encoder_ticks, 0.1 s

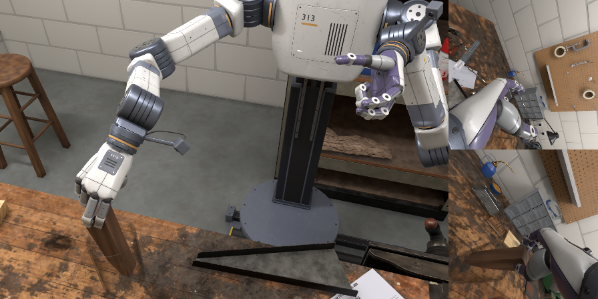R joints 75 38 -59 67 35 -65 18, 778 -356 226, 21 -35 -91, 98 8 19, 27, tips 16 24 125, 24 66 125, 7 66 125, -9 41 58, -21 41 53. L joints 50 19 -26 133 17 -85 144, 553 65 459, 60 -79 16, -77 -50 39, 85, tips 15 2 125, 24 -96 126, 6 -99 126, -10 -40 66, -21 -39 60. Torso joints 736. Camera 1172 -3 825, -72 -19 -67, -26 96 1
2900,2475,1380,2816,2447,1305,2248,27,16,24,125,24,66,125,7,66,125,-9,41,58,-21,41,53,2621,2267,1755,3562,2238,1077,3688,85,15,2,125,24,-96,126,6,-99,126,-10,-40,66,-21,-39,60,736

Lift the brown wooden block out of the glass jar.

2972,2467,1377,2801,2486,1255,2214,12,20,65,106,21,44,117,5,46,116,-10,42,56,-21,42,51,2622,2267,1756,3562,2240,1075,3688,74,15,-9,126,23,-92,127,6,-93,126,-10,-40,65,-21,-39,59,736
